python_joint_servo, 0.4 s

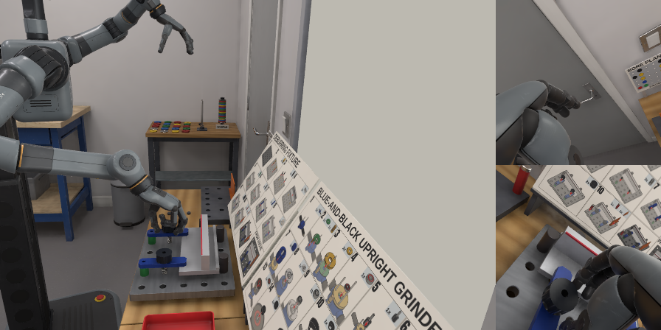R joints -44 48 8 122 19 -45 43, 344 -498 910, 0 -3 -100, 92 -40 1, 40, tips 17 19 124, 26 76 125, 6 74 124, -13 41 66. L joints 101 57 -54 96 -100 99 -121, 511 32 1385, 0 0 -100, -100 0 0, 96, tips 17 13 122, 29 -106 123, 6 -107 125, -18 -107 121. Torso joints 780. Base. Camera 160 -1385 1412, 41 85 -32, 91 -42 4
right.servo_j([-0.769, 0.841, 0.136, 2.129, 0.331, -0.790, 0.752])
right.gripper.move(0.040)
right.move_thumb(0.017, 0.019, 0.124)
right.move_index(0.026, 0.076, 0.125)
right.move_middle(0.006, 0.074, 0.124)
right.move_ring(-0.013, 0.041, 0.066)
left.servo_j([1.759, 0.992, -0.938, 1.681, -1.752, 1.724, -2.105])
left.gripper.move(0.096)
left.move_thumb(0.017, 0.013, 0.122)
left.move_index(0.029, -0.106, 0.123)
left.move_middle(0.006, -0.107, 0.125)
left.move_ring(-0.018, -0.107, 0.121)
torso.move(0.780)
base.move(0.000, 0.000, 0.000)

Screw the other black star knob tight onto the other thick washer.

right.servo_j([-0.718, 0.833, 0.074, 2.150, 0.259, -0.846, 0.810])
right.move_index(0.026, 0.074, 0.124)
right.move_middle(0.006, 0.074, 0.125)
left.servo_j([1.756, 0.998, -0.936, 1.686, -1.751, 1.723, -2.106])
base.move(0.000, 0.000, -0.001)
